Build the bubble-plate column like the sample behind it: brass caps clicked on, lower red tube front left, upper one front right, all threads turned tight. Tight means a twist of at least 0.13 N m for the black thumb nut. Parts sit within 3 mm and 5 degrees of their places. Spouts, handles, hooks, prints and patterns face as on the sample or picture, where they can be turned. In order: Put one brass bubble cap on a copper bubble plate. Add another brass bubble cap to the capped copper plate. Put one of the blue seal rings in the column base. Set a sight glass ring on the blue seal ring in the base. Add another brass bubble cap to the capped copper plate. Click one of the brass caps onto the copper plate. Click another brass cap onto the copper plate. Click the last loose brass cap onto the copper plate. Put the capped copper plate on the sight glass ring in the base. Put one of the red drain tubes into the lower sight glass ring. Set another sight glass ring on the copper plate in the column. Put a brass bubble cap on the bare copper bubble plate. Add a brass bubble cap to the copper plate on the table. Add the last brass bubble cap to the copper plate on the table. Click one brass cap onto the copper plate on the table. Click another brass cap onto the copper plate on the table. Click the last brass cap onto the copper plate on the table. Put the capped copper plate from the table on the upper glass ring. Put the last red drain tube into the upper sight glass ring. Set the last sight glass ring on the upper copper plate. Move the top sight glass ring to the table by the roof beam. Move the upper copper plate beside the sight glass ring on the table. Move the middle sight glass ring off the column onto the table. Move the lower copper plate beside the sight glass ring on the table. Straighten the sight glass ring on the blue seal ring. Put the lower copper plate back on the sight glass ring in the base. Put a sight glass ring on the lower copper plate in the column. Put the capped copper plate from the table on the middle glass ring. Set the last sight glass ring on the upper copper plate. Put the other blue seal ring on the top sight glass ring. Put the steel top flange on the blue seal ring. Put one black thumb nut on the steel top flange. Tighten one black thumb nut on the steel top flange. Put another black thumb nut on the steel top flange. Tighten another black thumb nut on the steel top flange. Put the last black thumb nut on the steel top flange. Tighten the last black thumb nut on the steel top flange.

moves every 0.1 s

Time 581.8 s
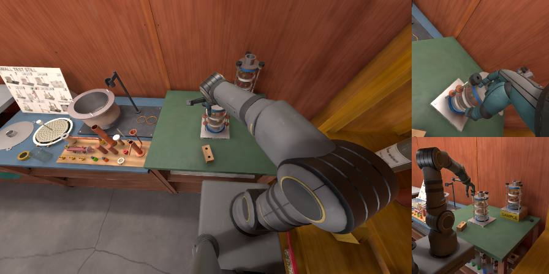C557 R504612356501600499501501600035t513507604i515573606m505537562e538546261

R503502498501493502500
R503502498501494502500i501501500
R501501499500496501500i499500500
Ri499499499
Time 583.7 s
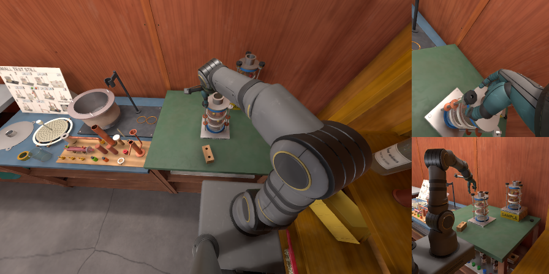C557 R500607365500600499495501600035t513507604i513572605m505537562e538547270

hold
hold
R501506500
R501512500
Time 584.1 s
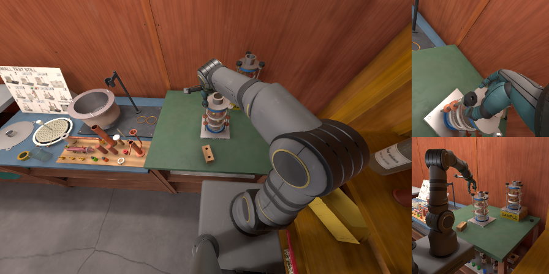C557 R499607366500600500495500600035t513507604i513572605m505537562e538547271

R500516501
R500514501
hold
R501503500
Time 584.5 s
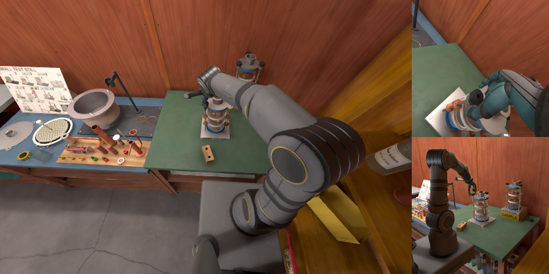C557 R499612366500600500495500600035t513507604i513572605m505537562e538547272

hold
hold
Rt500506500i500495500
R502499501
Ri500495500
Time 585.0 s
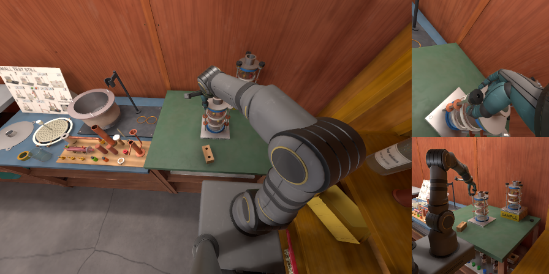C557 R499612366500600500495500600028t513511604i513567605m505537562e538547272

Rt500504500i500495500
Rt500504500i500495500
Ri500495500
Rt500504500i500495500
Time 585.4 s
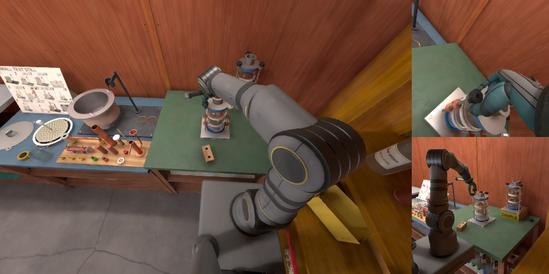C557 R499612366500600500495500600022t513515604i513563605m505537562e538547272

Ri500495500
Rt500504500i500495500
Rt500504500i499500500
Rt500504500i500501500
Rt500501500i500496499
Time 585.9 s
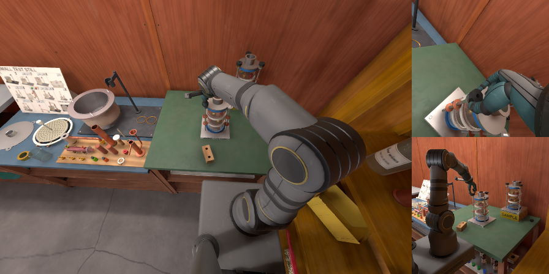C557 R499612366500600500495500600017t513519604i513560605m505537562e538547272

Rt500508498i501488497m500500498
R501500500500502500500t501515496i502482495m500500497
R501500500500510500500t501518495i503481494
R501499500500519500500t501518495m500500497
R500499500500526500500i503481494
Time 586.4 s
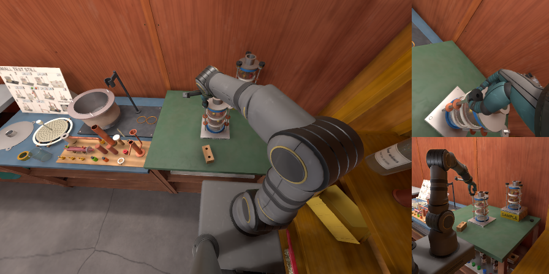C557 R500612366500600500501500600014t513521604i513558605m505537560e538548272

R500499500500528500500m500500497
R501499500500528500500t504517495
R501499500500528500500
R501499500500529500500t508517495m500500498
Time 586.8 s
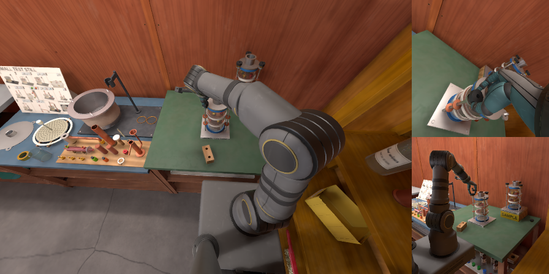C557 R499612366500600500538500593013t508522604i515557605m505537557e536549277

R501499500500528500500
R501499500500495500500t510517495m500500498
Rt512517495m500500498
hold
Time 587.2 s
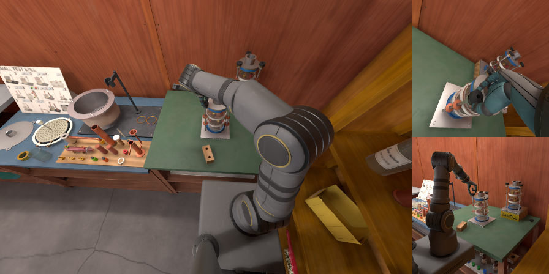C557 R499612366500600500548500588013t507521603i515556605m505537555e535549278

Rt511518495i500483495m500501498
hold
Rt507513497i500488497
Rt502504499i501496499m500499501
Rt500499500i501500500
Rt500499500i501501500
Rt501498500i501501500
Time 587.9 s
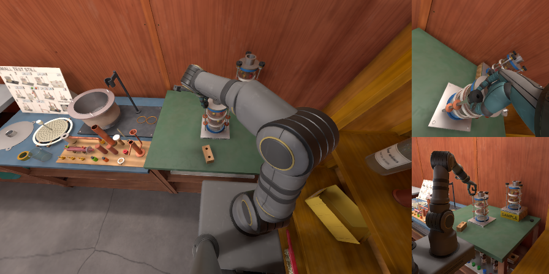C557 R499612366500600500542500591016t509519604i515559606m505537554e535549278

Rt501498500i501502500
Rt501494500i500505500m500500502
Rt502496501i499506500m500500505
Ri498503500m500500505
Ri498501500m500500505
